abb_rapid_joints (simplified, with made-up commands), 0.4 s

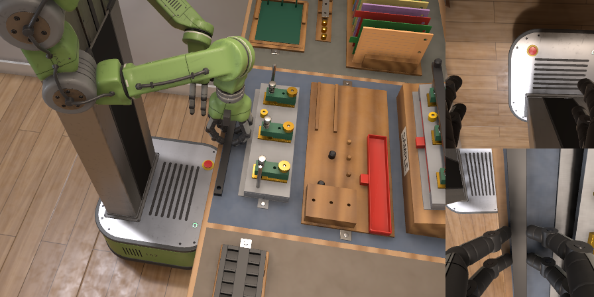R joints -18 -47 38 107 138 123 156, 266 -135 836, 0 0 -100, 100 -1 0, 14, tips 18 -16 147, 18 14 147, -18 15 147, -18 -16 147. L joints -22 -31 -11 94 163 61 -85, 126 179 603, 0 0 -100, 0 -100 0, 126, tips 18 74 147, 18 -74 147, -18 -74 147, -18 74 147. Torso joints 776. Base. Camera 357 -750 1692, -10 55 -83, 99 17 -1
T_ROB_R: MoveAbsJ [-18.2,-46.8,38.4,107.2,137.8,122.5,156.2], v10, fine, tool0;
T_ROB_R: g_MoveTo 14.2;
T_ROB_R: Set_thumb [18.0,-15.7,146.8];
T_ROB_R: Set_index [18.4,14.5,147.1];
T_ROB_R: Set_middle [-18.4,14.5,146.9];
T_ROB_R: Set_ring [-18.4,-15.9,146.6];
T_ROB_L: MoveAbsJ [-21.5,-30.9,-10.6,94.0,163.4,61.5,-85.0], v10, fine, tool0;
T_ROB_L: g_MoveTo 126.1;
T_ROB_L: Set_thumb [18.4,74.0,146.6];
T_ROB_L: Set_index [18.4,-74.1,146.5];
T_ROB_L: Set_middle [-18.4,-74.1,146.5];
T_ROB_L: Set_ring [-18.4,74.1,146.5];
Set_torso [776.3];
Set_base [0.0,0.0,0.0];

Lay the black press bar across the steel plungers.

T_ROB_R: MoveAbsJ [-18.2,-47.2,39.4,107.6,136.9,124.1,155.2], v20, fine, tool0;
T_ROB_R: g_MoveTo 0.0;
T_ROB_R: Set_thumb [18.0,13.7,129.5];
T_ROB_R: Set_index [18.4,-25.1,120.7];
T_ROB_R: Set_middle [-18.4,-25.1,120.5];
T_ROB_R: Set_ring [-18.4,24.5,120.7];
